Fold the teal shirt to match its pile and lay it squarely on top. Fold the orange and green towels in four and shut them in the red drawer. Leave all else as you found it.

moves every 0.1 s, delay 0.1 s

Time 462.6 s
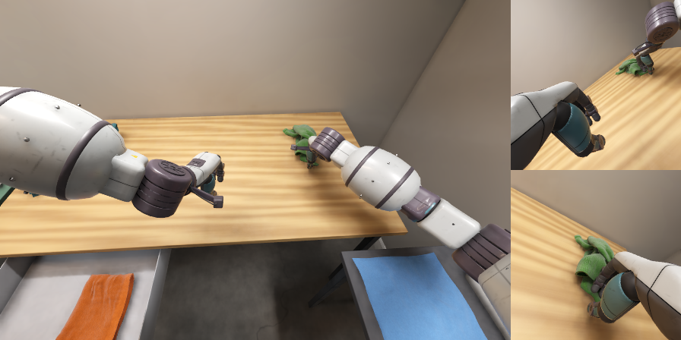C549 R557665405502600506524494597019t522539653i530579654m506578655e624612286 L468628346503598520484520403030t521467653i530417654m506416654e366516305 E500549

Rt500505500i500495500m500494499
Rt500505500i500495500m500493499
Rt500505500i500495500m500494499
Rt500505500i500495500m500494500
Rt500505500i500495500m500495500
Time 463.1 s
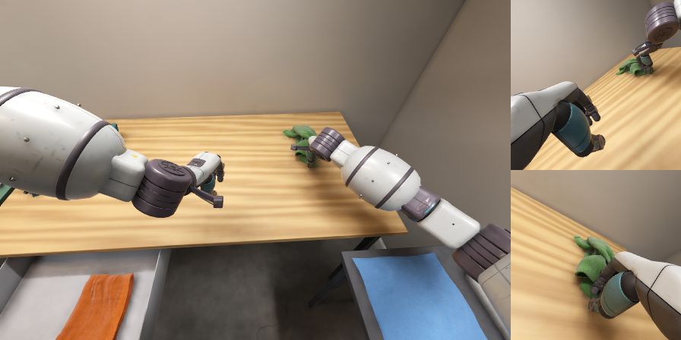C549 R557665405502600506524494597005t522546653i530573655m506570655e624612286 L468628346503598520484520403030t521467653i530417654m506416654e366516305 E500549

Rt499505500i500495500m500494500
R500503499t499505500i500494500m500494500
Rt500505500i500494500
Ri500493499m500496499
R500504500t501509497i500493498m500495498
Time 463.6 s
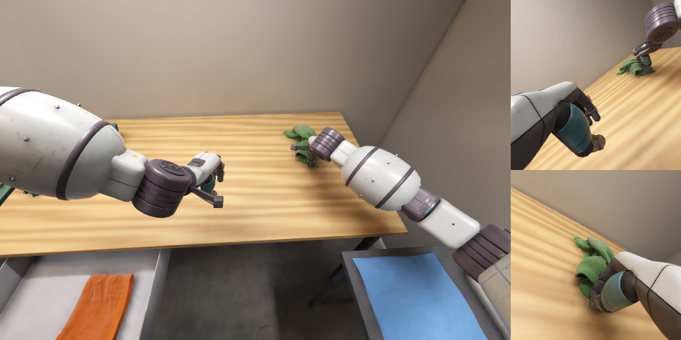C549 R557665405502600506524494597000t521551654i530566656m506564656e624612286 L468628346503598520484520403030t521467653i530417654m506416654e366516306 E500549

Rt503525490i499483493m501490495
Rt505538482i499475488m502486492
R500503499t506540480i499473486m502487492
hold
R500503499
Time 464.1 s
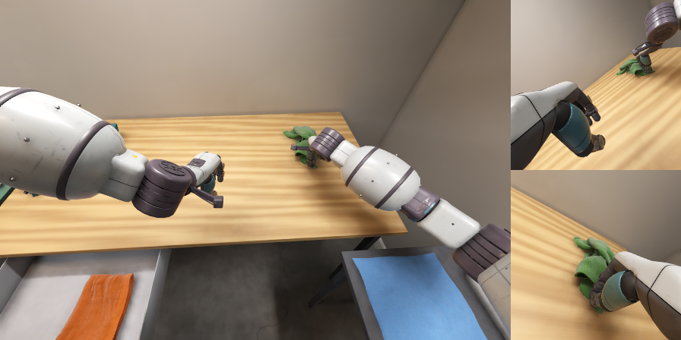C549 R557665405502600506524494597000t521554653i529565655m508559654e624612286 L468628346503598520484520403030t521467653i530417654m506416654e366516306 E500549

Rm503491495
hold
R500504500
hold
R500503500m500490494
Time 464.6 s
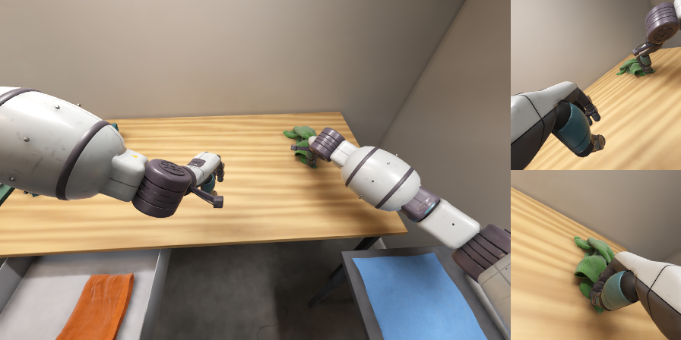C549 R557665405502600506524494597000t521556653i530566655m507558653e624612286 L468628346503598520484520403030t521467653i530417654m506416654e366516306 E500549

hold
Rt505537481
hold
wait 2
R500499500t503533483i499475488m497492495
R500497500500499500500t501516492i499488494m497500498
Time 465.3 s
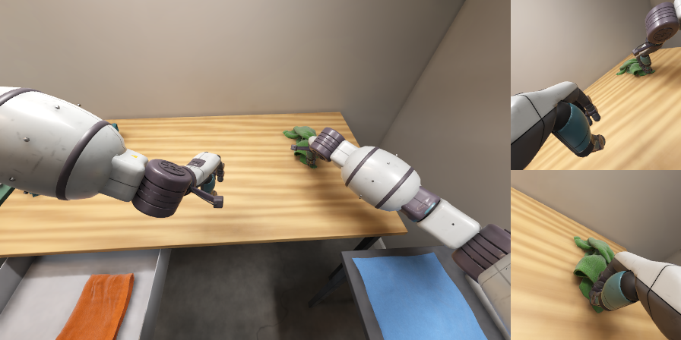C549 R557665405502600506524494597000t523555653i530566655m509558653e624612286 L468628346503598520484520403030t521467653i530417654m506416654e366516306 E500549

R500497500501496500500t500495498i500502498m498511501
R500497500502492500500t500487501i501509501m500515503
R501497500502488500500i500506500m500514503
R502498501503486501500i500504500
R502499502504486501500m500503500
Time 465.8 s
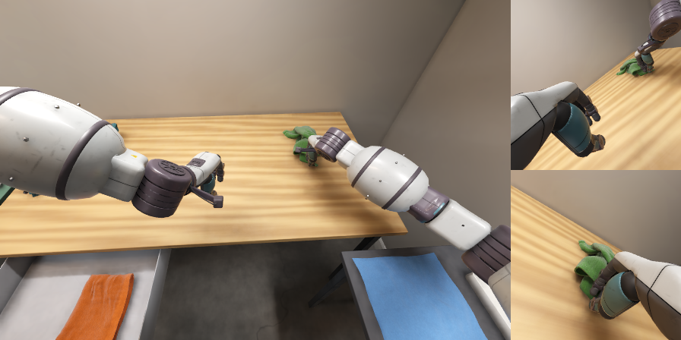C549 R557663405501600509511491599007t521545653i530573655m506571655e627610284 L468628346503598520484520403030t521467653i530417654m506416654e366516305 E500549

R503500501503486501500
R503499502503485501500
R504499502504485501500
R502500502504486501500
R502501501503486501500e512486498
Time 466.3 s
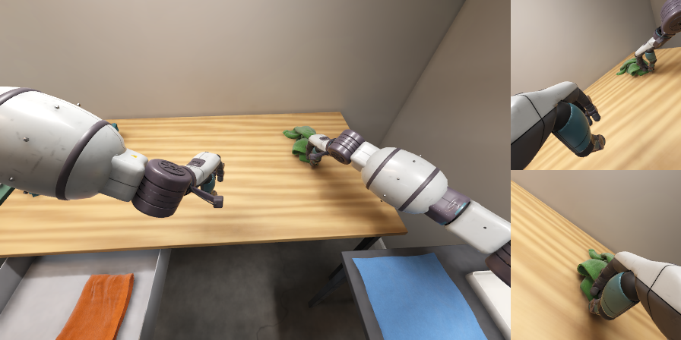C549 R559663406497599515484485598010t521543654i530573655m506573654e634605281 L468628346503598520484520403030t521467653i530417654m506416654e366516305 E500549

R501501501503487500500
R502501501503489500500
R501505500501493501500
R501506500
hold
